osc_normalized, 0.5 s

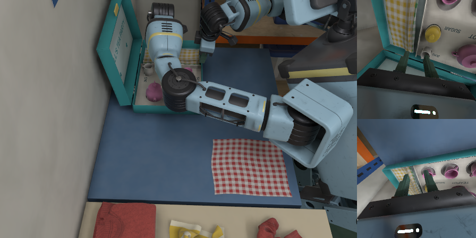R 570 109 108, 29 -11 -95, -62 74 -27, 37. L 709 223 109, 33 -7 -94, -62 74 -27, 37. Base. Camera -137 907 948, 48 -46 -75, -69 -72 0

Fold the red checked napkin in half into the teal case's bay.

[-0.529, 0.026, 0.013, 0.116, 0.173, -0.277, -0.02, -0.431, -0.122, 0.007, 0.091, 0.211, -0.285, -0.03, 0.000, 0.000, 0.000]
